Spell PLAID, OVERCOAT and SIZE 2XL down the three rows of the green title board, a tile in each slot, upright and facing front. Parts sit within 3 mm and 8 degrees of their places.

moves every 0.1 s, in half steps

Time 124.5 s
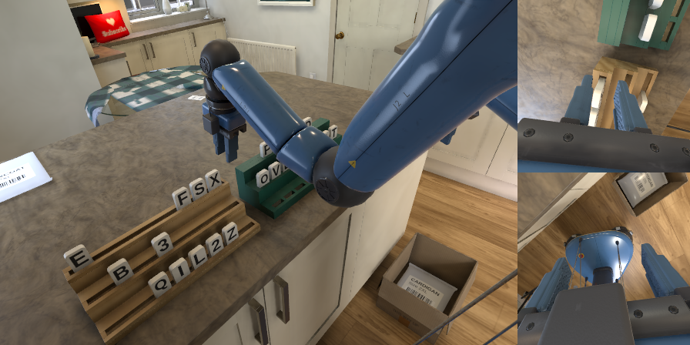C535 R605611424497600504595501531094e647579359 L467593400489599512569516429030e524569342

L420498436
L435504450498500499500
L459510468493500496500
L481512485492500494500
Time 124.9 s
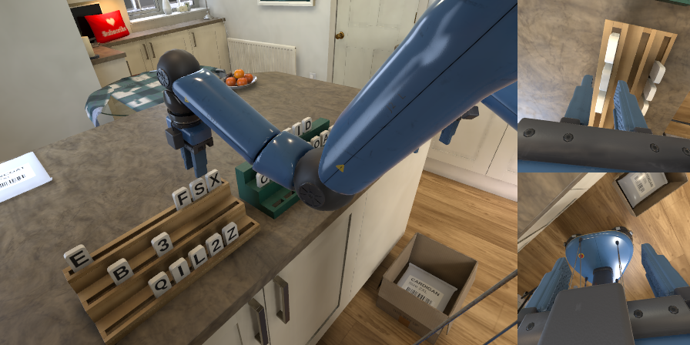C535 R605611424497600504595501531094e647579359 L452594389492599510569513428030e516567339

L494508495
hold
hold
hold
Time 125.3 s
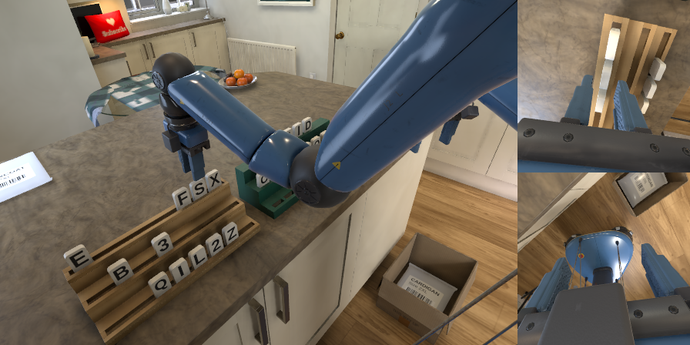C535 R605611425497600504595501531094e647579359 L452595388493599508569510428030e515567339

L500510500494500495500
L500522500491500492500
L498534501491500490500
L500542500491500492500
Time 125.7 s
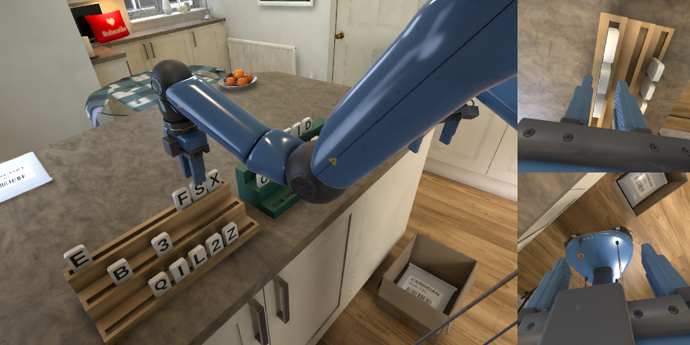C535 R605611424497600504595501531094e647579359 L452600388498600502569503428030e514565341

L502536499494500495500
L500524500498500499470
L500512500
L502506499
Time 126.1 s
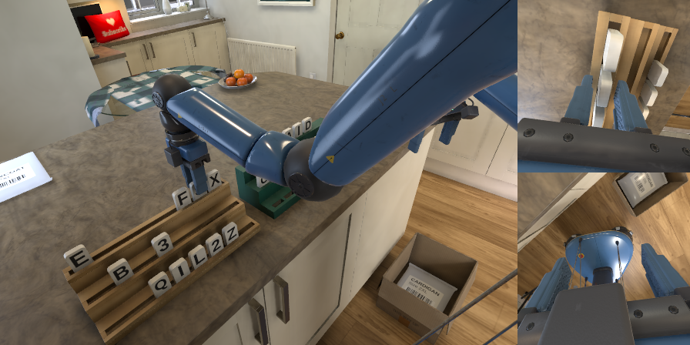C535 R605611424498600504595501531094e647579359 L452606388500600499569499428030e514565341

hold
hold
hold
L500500500
